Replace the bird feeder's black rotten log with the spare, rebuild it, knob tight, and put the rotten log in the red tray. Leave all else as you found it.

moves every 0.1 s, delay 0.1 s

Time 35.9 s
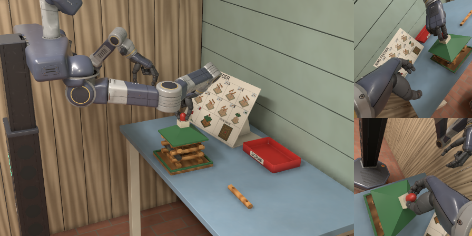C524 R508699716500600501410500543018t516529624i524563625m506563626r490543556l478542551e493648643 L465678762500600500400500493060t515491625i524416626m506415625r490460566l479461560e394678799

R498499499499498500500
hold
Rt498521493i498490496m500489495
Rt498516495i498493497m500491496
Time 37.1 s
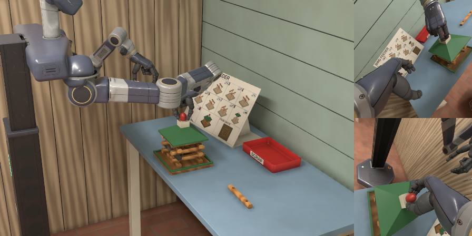C524 R508699716500600500406500535028t516524624i524567625m506568626r490543556l478541551e493648647 L465678762500600500400500493060t515491625i524416626m506415625r490460566l479461560e394678799

Ri499501500r500499506l501499505
Rl500500503
Rr500500503l500500503
Rr500500502l500500502
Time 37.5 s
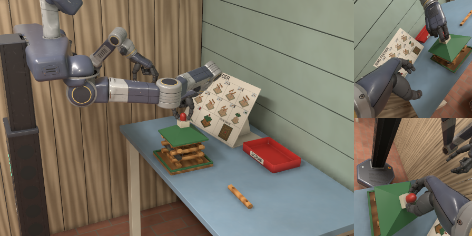C524 R508699716500600500406500535034t515522624i524571625m506572626r490541563l478540557e493648647 L465678762500600500400500493060t515491625i524416626m506415625r490460566l479461560e394678799

R499499499500507500500r500500502
R499499499500523500500r500500502
R500499499500538500500l500500501e500503459
R500499498501547500500
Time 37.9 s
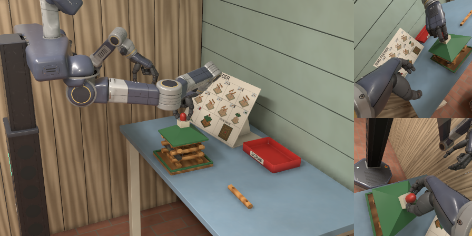C524 R508699716500600499417501556034t515522624i523571625m506572626r490541566l478540558e493649637 L465678762500600500400500493060t515491625i524416626m506415625r490460566l479461560e394678799

R500499498501550500500e493499449
R499499498501551500500l501499501
R499499499501548500500e493476466
R499499500501542500500
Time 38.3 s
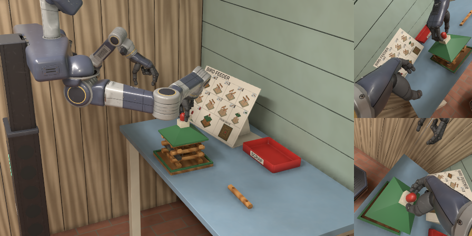C524 R508700715500600500477500597034t515522624i523571625m506572626r490541566l479539559e490644617 L465678762500600500400500493060t515491625i524416626m506415625r490460566l479461560e394678799

R499499499500537500500e495462490
R499499499500534500500
R499499499501533500500
R498500500500531500500e498471512
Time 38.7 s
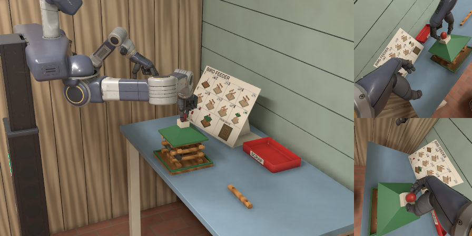C524 R509699715500600499526501597034t515522624i523571625m506572626r490541566l479539560e488631615 L465678762500600500400500493060t515491625i524416626m506415625r490460566l479461560e394678799

R498500500500531500500e502493512
R498500499500536500500e506509513
R499499499500540500500
R500499500500544500500e507498535
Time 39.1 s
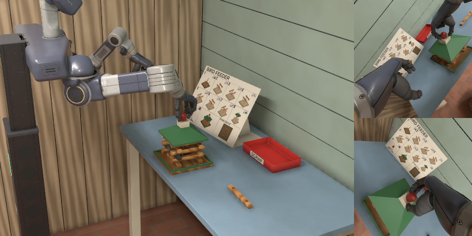C524 R508700715500600500569501573034t515522624i523571625m506572626r490541566l479539560e488626620 L465678762500600500400500493060t515491625i524416626m506415625r490460566l479461560e394678799

R500499500500549500500
R499499500500552499500e506503550
R498499499499553500500
R498500498499553500500e500509552
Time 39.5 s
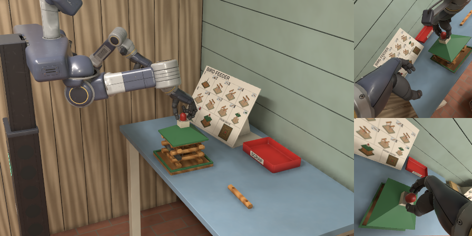C524 R508699715500600501599500510034t515522624i523571625m506572626r490541566l479539560e491626636 L465678762500600500400500493060t515491625i524416626m506415625r490460566l479461560e394678799

R498500499499553501500
R498500499499550501500e495513542
R497501498499545501500e491500538
R498500499499534500500e491495529
